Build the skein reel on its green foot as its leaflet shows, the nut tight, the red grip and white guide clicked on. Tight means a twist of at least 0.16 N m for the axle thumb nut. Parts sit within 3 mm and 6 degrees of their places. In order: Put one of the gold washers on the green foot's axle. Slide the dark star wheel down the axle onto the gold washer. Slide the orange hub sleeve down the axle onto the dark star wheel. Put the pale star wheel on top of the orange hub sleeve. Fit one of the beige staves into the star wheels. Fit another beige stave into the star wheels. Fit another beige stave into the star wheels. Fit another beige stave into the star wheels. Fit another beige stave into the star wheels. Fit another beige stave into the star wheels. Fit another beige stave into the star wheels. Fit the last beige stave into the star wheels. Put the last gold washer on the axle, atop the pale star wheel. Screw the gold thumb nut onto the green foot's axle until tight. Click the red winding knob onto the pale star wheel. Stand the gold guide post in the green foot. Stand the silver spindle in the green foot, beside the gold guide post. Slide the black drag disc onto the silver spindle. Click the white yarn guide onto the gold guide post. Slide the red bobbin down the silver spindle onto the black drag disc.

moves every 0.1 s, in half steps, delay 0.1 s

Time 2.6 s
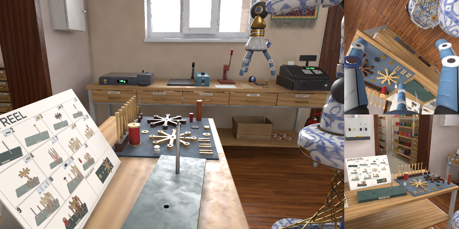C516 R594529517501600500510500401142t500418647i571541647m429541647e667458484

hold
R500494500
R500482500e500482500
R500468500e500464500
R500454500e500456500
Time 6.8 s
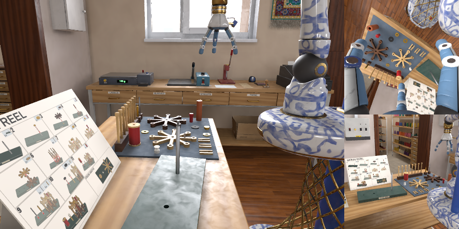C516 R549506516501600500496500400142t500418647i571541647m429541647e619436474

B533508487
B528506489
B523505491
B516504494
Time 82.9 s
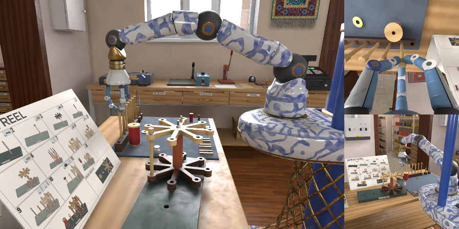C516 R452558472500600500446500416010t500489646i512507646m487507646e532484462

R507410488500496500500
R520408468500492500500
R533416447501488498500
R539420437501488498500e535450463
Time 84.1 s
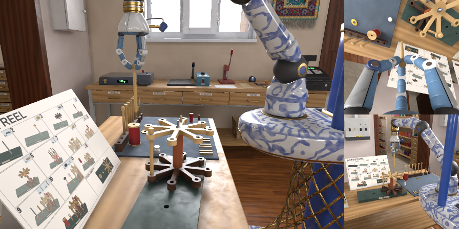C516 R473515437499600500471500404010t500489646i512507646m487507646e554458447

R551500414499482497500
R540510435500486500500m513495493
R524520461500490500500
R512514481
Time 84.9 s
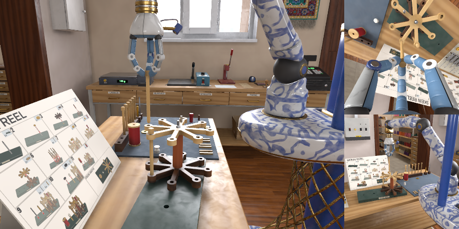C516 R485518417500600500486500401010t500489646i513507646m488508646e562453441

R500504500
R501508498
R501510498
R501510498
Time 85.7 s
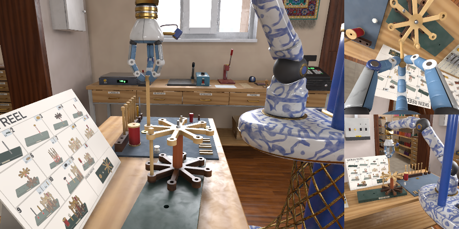C516 R485522416500600500486500401010t500489646i512507646m488508646e562454441

hold
hold
hold
R499518502
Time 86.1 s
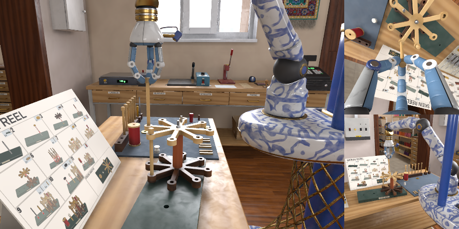C516 R485523416500600500486500401010t500489646i512507646m488508646e562454441

R498538503498500499500
R497560505
R498574503497500498500e489510491
R499580502
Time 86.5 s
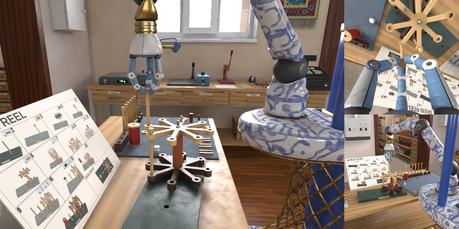C516 R485533417501600499486499401010t500489646i512507646m488508646e561455441

R499574502
R501562503
R500544500
R500522500
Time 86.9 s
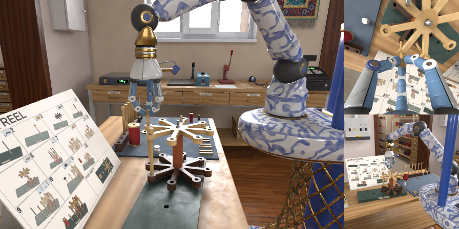C516 R484547417502600498486498401010t500489646i512507646m488508646e558458439

hold
hold
R500500500
hold
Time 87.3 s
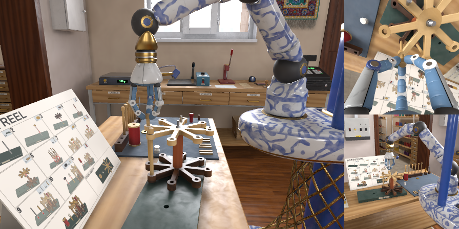C516 R484549417501600498486498401010t500489646i512507646m488508646e557458438

R501504498499500502500
R502506497498500503500
R503508499
R503510499
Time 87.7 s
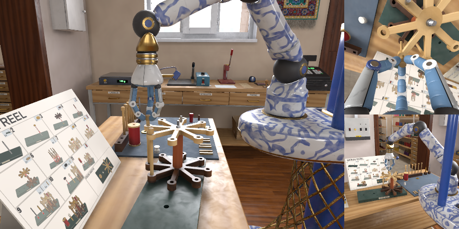C516 R485550417500600497486497401010t500489646i512507646m488508646e557458438

R500510500
R500510500
R500510500
R500510500
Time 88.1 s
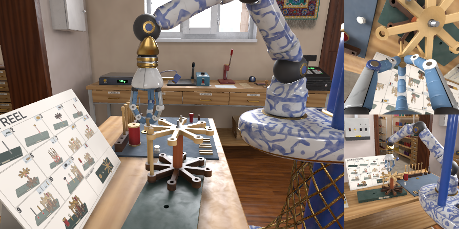C516 R485553417500600497486497401010t500489646i512507646m488508646e557458438

hold
hold
hold
Rt500503499i493497497m507497497
R500500500500502500500t500501500i499500500m501500500
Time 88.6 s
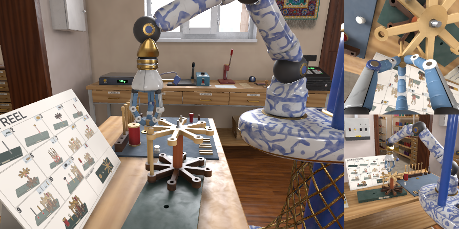C516 R485554417500600497486497401010t500489646i512507646m488508646e557459438

Rt500499500i501500500m499500500
Rt500499500i501501500m499501500
Rt500498499i501501499m499501499
R502496501t500497499i502501499m498501499
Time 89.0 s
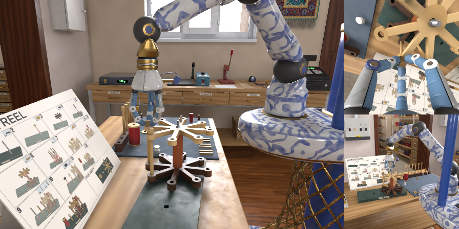C516 R485554417500600497485497401014t500487646i514508647m486509647e557459438

R500478504t500490500i507504500m493504500
R493462515502502501500t500488501i508505501m492504501
R479466546502508501500
R463480574500516500500i503502500
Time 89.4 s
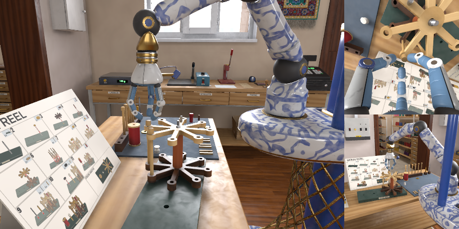C516 R484549419499600498484498401031t500477646i521512647m480512647e558457439

R455494592501520498500
R452504595501520498500
R454508594502520501500e466524524
R455510595502520501500e466526524
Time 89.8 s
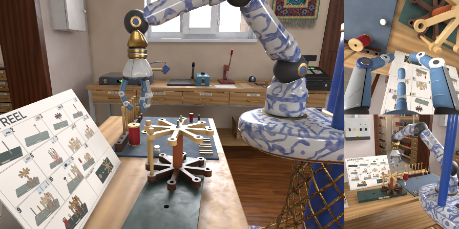C516 R474548439500600498470498405035t500474647i522513647m478513647e552460446

R455508595502520501500
R454508596502520501500
R454510594502520501500
R455510592502520501500
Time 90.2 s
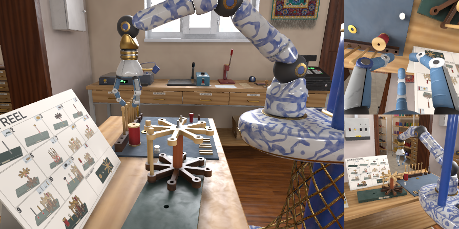C516 R466549457500600499458499409035t500474647i522513647m478513647e544466452

R455510592500520500500
R459510588500518500500
R467512572502514501500
R478512547502510501500
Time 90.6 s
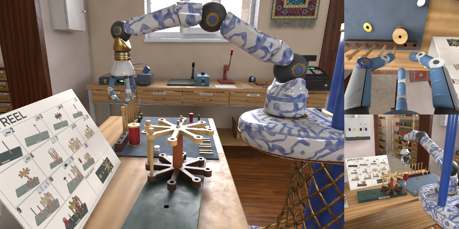C516 R456551476500600499445500417035t500474647i522513647m478513647e535477463

R488508523
hold
hold
hold
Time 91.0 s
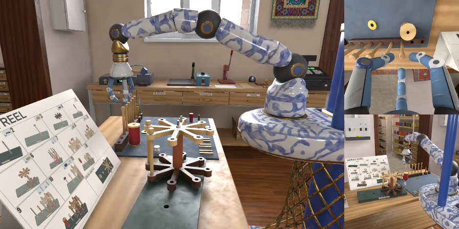C516 R453553483500600500441500419035t500474647i522513647m478513647e532483467

hold
R498514499t500503500i498499500m503498500
R498530499t500505500i496498500m505497500
R498536499t500505500i496498500
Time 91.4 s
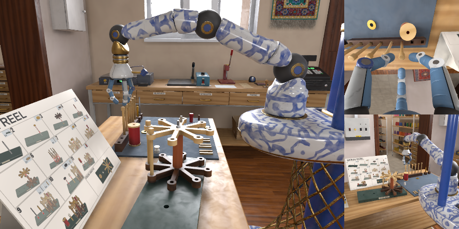C516 R453555483500600500441500419033t500476647i522513647m479512647e532483467

R500532500t500505500i496497500m505497500
R500520500t500505500i496497500m505497500
Rt500505500i496497500m505497500
Rt500505500i495498500m505497500
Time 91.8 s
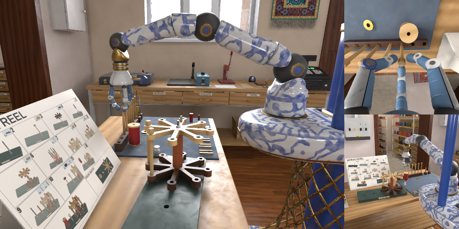C516 R453561483500600500441500419020t500483647i517509647m485509647e531485467

Rt500505500i495498500m505497500
Rt500505500i495498500m505497500
Rt500502499i497498498m503498498
Rt500505497i493495496m508495495
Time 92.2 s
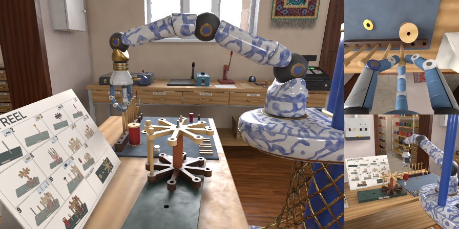C516 R453561483500600500441500419012t500487647i514508647m488507648e531485467

Rt500508495i488493493m512493492
Rt500509495i487493493m513493492
hold
R500496500
R500476500
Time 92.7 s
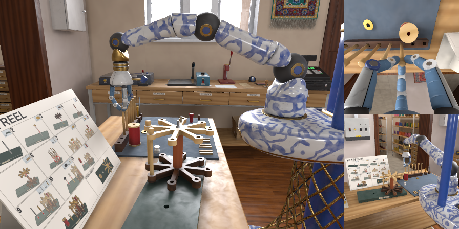C516 R453561483500600500441500419010t500487646i513507647m490506646e531485467

R501452498
R504426498
R505408496
R508400486500498500500
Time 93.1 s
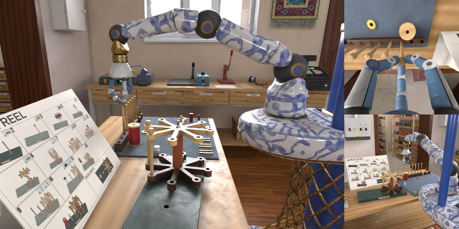C516 R453552482500600500441500419010t500487646i513507647m490506646e532482467

R514400473500494500500
R518400467500492500500
R519402465499492497500
R522406462499492497500
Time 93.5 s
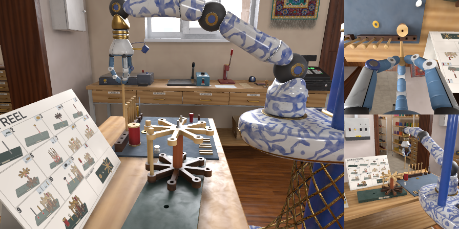C516 R455530478499600500444500417010t500487646i513507647m490506646e536476466

R525412456501490498500
R533422443500486500500
R539434430498484499500
R544452419498482499500
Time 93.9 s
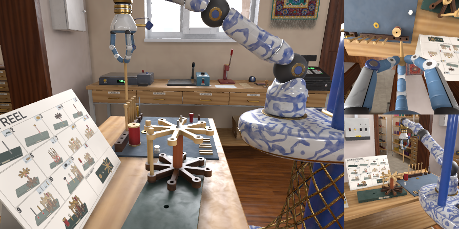C516 R459512470499600501450500414010t500487646i513507647m490506646e539472463

R547470414501480498500i488493493m512495494e550450446
R550484411501480498500e554452447
R550494409500480500500e555456454
R550504409498480499500e552462462
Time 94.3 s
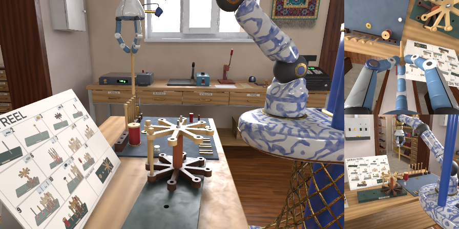C516 R470503449499600501464500407010t500487646i513507647m490506646e549461453

R550508409498480499500
R548512407500478500500
R550514409500478500500
R550516409498480499500
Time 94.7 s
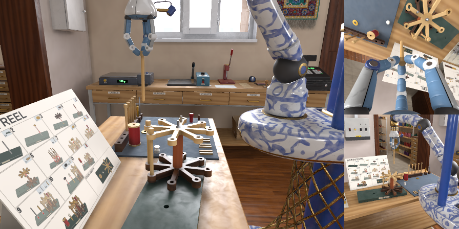C516 R480504432499600500477500403010t500488646i513507646m490506646e560453445

R549520410499480497500
R547524409500480500500
R546526411500480500500
R548528412498480499500
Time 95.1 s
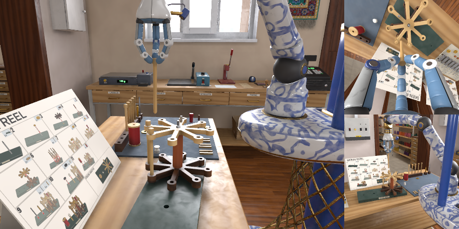C516 R491509409500600500494500400010t500488646i513507646m490506646e567451439

R544530419498482499500
R534530438500486500500
R523526460500490500500i487492492m511494494
R512514481
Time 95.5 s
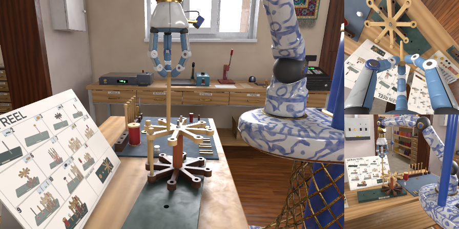C516 R500516392500600501508501400010t500488646i513507647m490506646e570452434

R503504495
hold
hold
R500502500
R501506498
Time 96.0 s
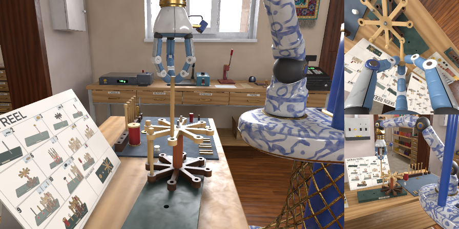C516 R502518390500600500510500400010t500487646i513507646m490506646e570452433

R501508498
R501510498
R500510500
R500510500
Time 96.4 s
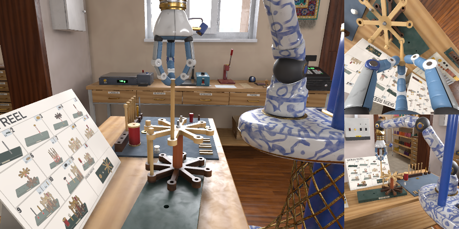C516 R502520389500600500510500400010t500487646i513507646m490506646e570452433

R500510500
R502510501
R502506501
R500502500
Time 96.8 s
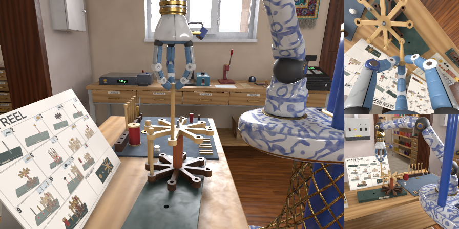C516 R502522389500600500510500400010t500487646i513507646m490506646e570452433

hold
hold
hold
R499518502
R498538503498500499500
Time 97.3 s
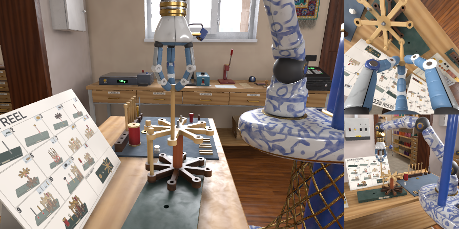C516 R502523389500600500510500400010t500487646i513507646m490506646e570452433

R498558503e498506492
R499572502e497510486
R500580500
R499576502
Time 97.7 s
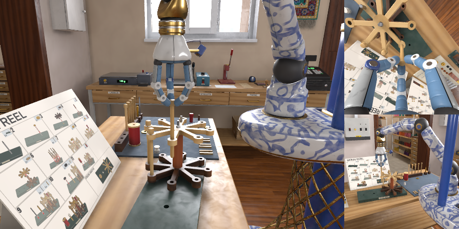C516 R502534390500600500510500400010t500487646i513507646m490506646e569454431

R498562503m512496494
R499544502
R502522501
hold
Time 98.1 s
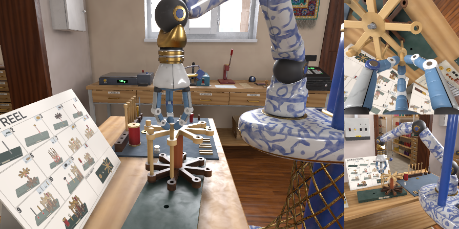C516 R501548390500600500510500400010t500487646i513507646m490506646e566456429

hold
R500500500
hold
R500504500
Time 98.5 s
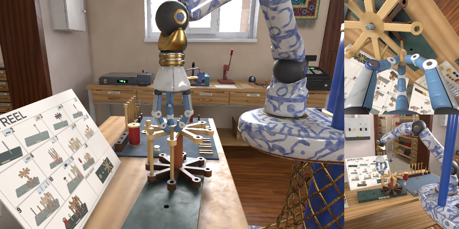C516 R502549390500600499510499400010t500487646i513507646m490506646e566456429

R500508500499500502500
R501510498
R501510498
R500510500
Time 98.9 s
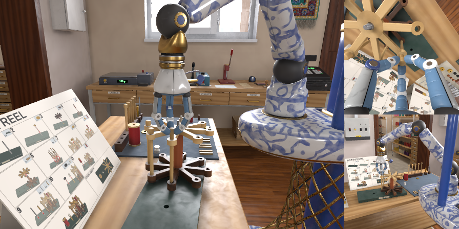C516 R502551390500600499510499400010t500487646i513507646m490506646e566457429

R499510502
R500508500
R500508500
R500506500
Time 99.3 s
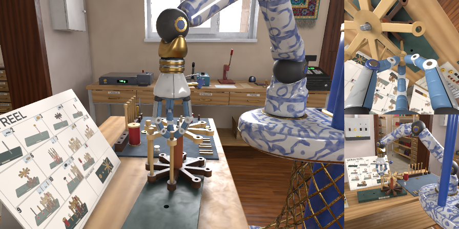C516 R501553390500600499510499400010t500487646i513507646m490506646e566457428

hold
Rt501508496m511495494
hold
Rt501506497i490494494m508496496
Rt500502499i496498498m503499499
Rt500499500i501500500m500501500
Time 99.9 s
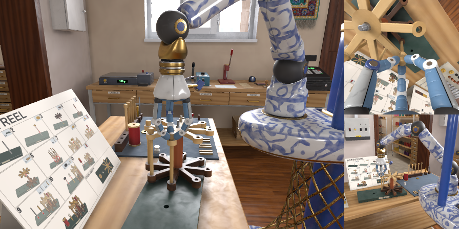C516 R501554390500600499510499400010t500487646i513507646m490506646e565458428

Rt500499500i501501500m499501500
Rt500498500i501501500m498501500
Rt500498500i501501500
R499496502t500495500i504503500m494503500
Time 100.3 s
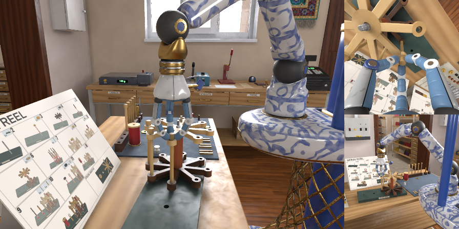C516 R501554390500600499510499400014t500486646i515508647m488507647e565458428

R497478508500502500500t500490500i508505500m490506500
R493460519500504500500i506504500
R477458549500510500500
R462470580500518500500
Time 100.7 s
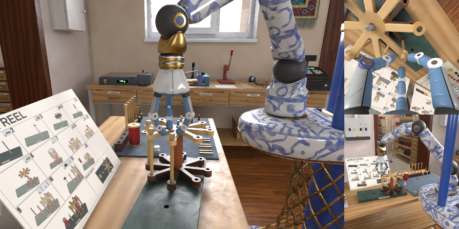C516 R501549391499600499508499400031t500476646i521512647m480512647e566456430

R454480596500522500500
R454486601501522498500e485498528
R453490602501522498500e480502525
R451494601500522500500
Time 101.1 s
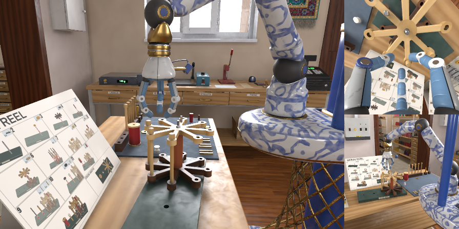C516 R493544408499600499495499400035t500475646i522513647m478513647e564454437

R452494600502522501500
R454496601502522501500
R454498601500522500500
R452500600500522500500
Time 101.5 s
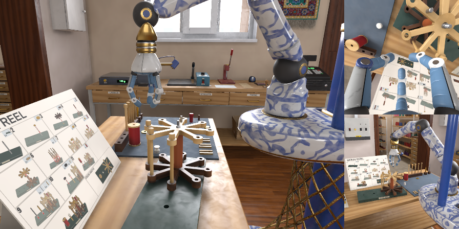C516 R482543433500600499477499403035t500475646i522513647m478513647e558455444

R452506600502522501500
R452512600502522501500
R455518599502522501500
R455520599502522501500
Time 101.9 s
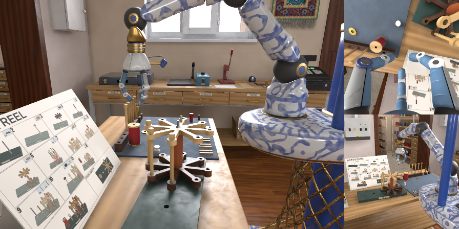C516 R471544454500600499461499408035t500475646i522513647m478513647e550460451

R455520599500522500500e453546537
R455520599500522500500e453554541
R454520596502520501500
R456520593501520503500
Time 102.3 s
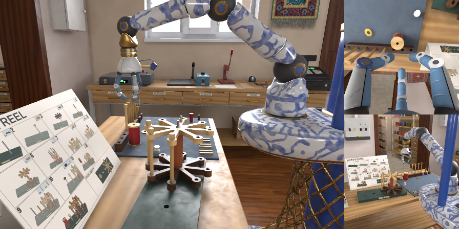C516 R462549476501600500446500416035t500475646i522513647m478513647e539471460

R465520575501516503500
R477518552501512503500
R489510526
R495502508500502500500
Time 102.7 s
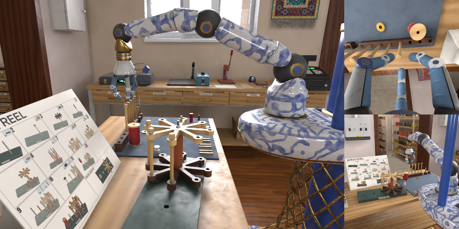C516 R454553492500600500436500423035t500475646i522513647m478513647e532483471

R500500500
hold
hold
hold
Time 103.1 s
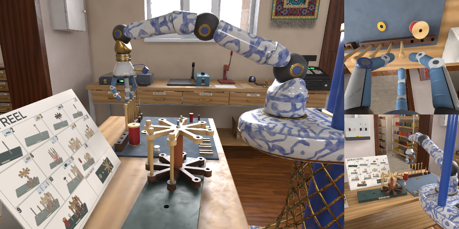C516 R454553493500600500435500424035t500475646i522513647m478513647e532484472

hold
R498514499t500504501i496497500m505497500
R498530499
R498536499t500505500i495497500m505497500
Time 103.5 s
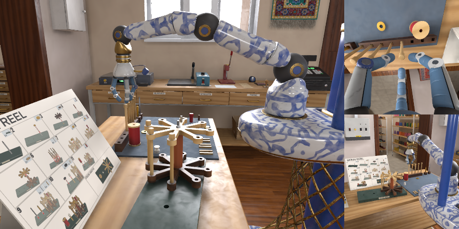C516 R454555493500600500435500424031t500477647i520512647m480512647e531484472

R500532500t500506500i495497500m505497500
R500520500t500506500i495498500m505497500
R500508500t500506500i495497500m505497500
Rt500506500i495497500m505497500
